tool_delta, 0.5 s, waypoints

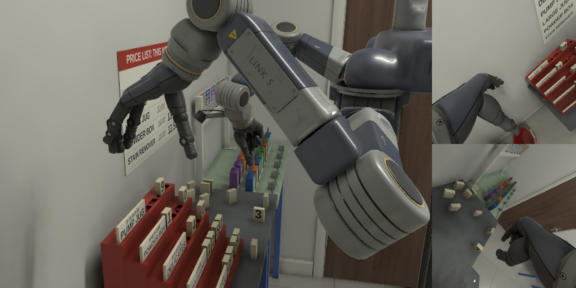R 96 401 1154, 26 97 -3, 15 -1 99, 10, tips 15 29 124, 15 65 126, 7 43 74, -10 40 66, -22 39 59. L -92 199 628, 0 100 0, 92 0 -39, 96, tips 15 12 123, 21 -106 124, 4 -106 125, -13 -107 122, -28 -104 102. Base. Camera 610, 0 30 96, 100 0 0

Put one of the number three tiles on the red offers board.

R498523606506502521499t500500500i500499500m500500500r500500500l500500499 L500499500500500500500 B500500500
